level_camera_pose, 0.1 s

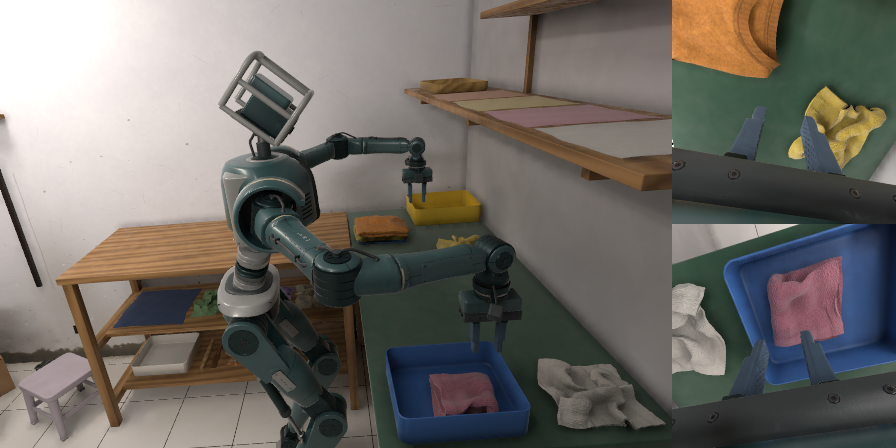R 272 569 721, -1 100 -1, -100 -1 0, 36. L 282 530 1581, 0 100 0, 100 0 -1, 39. Base. Camera 723, -3 36 93, 100 7 0
R568642430499600499400499500036 L571632645500600500600500499039 B500500500

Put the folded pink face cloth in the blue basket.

R567644430499600499400499500036
